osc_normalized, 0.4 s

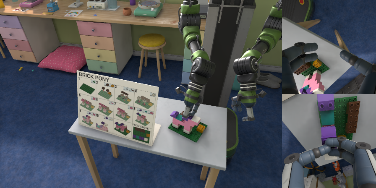R 531 -121 125, 0 0 -100, -94 34 0, 0, tips 0 -5 127, 12 2 129, -12 3 129. L 480 99 128, 0 0 -100, 91 42 0, 43, tips 0 30 130, 12 -29 131, -12 -30 130. Base. Camera 1244 -96 848, -72 -26 -65, -30 95 -5

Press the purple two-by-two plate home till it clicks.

[-0.206, -0.076, 0.045, 0.055, -0.029, -0.262, 0.37, 0.000, -0.186, 0.056, 0.000, 0.199, 0.048, 0.000, 0.175, 0.045, -0.005, 0.000, 0.003, 0.000, 0.000, 0.000, 0.32, 0.000, 0.000, 0.000, 0.000, 0.000, 0.000, 0.000, 0.000, 0.000, 0.000, 0.000, 0.000]
